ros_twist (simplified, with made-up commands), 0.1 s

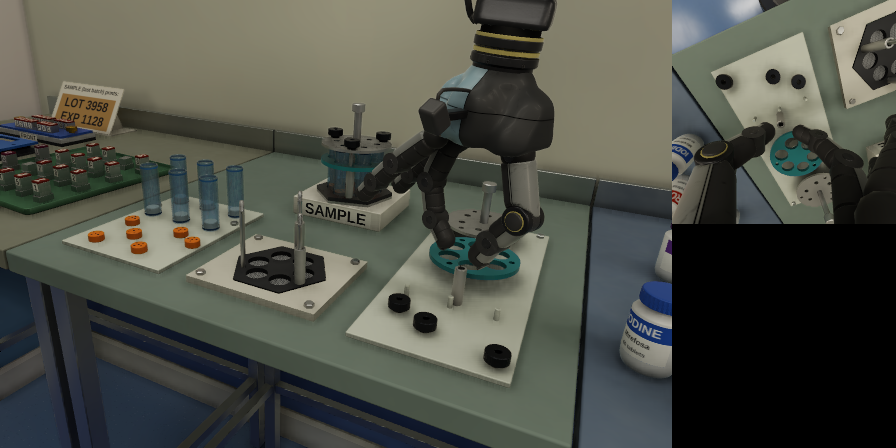R 395 -497 85, 4 6 -100, 62 78 7, 22, tips 0 -24 176, 30 125 157, 0 22 178, -30 125 157. Camera -119 -462 295, 91 18 -37, 21 -98 4

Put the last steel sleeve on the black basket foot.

twist: {linear: {x: 0.001, y: 0.000, z: 0.000}, angular: {x: 0.00, y: 0.00, z: 0.00}}
gripper: {position: 0.022}
thumb: {thumb_x: 0.000, thumb_y: 0.000, thumb_z: 0.000}
index: {index_x: 0.000, index_y: 0.000, index_z: 0.000}
middle: {middle_x: 0.000, middle_y: 0.000, middle_z: 0.000}
ring: {ring_x: 0.000, ring_y: 0.000, ring_z: 0.000}
